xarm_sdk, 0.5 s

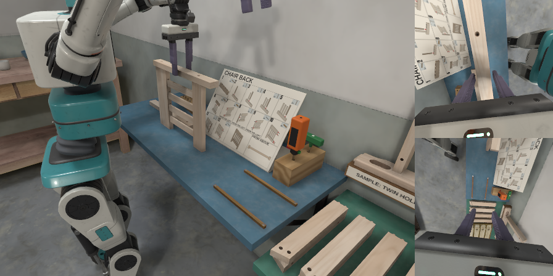R 447 -350 540, 17 -14 -98, 96 23 14, 48. L 393 56 298, 0 1 -100, -96 -26 0, 52. Base. Camera 97 -910 563, 34 81 -49, 92 -38 1
right.set_servo_cartesian([446.7, -350.4, 540.5, 172.1, 9.9, 102.2])
right.set_gripper_position(317)
left.set_servo_cartesian([392.6, 56.5, 298.4, 180.0, 0.5, -74.6])
left.set_gripper_position(344)
base.move(0.0, 0.0, 0.0)

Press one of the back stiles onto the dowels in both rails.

right.set_servo_cartesian([446.6, -350.7, 540.1, 172.1, 9.9, 102.2])
left.set_servo_cartesian([376.6, 116.4, 328.6, 180.0, 0.5, -74.6])
left.set_gripper_position(78)
base.move(0.0, 0.1, 0.0)
